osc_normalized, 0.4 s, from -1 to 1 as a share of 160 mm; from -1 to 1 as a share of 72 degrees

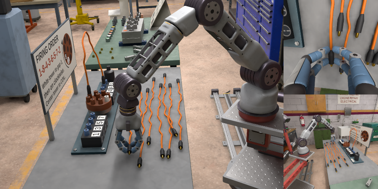R 851 -302 37, 1 -7 -100, -59 81 -7, 4, tips 18 -8 146, 18 11 146, -18 14 146, -18 -12 146. Base. Camera 1684 408 773, -72 -54 -43, -57 82 -8

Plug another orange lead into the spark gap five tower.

[-0.050, -0.231, 0.160, -0.269, 0.102, 0.195, 1.00, 0.000, 0.000, 0.000, 0.000, 0.000, 0.000, 0.000, 0.000, 0.000, 0.000, 0.000, 0.000, 0.000, 0.000, 0.000]
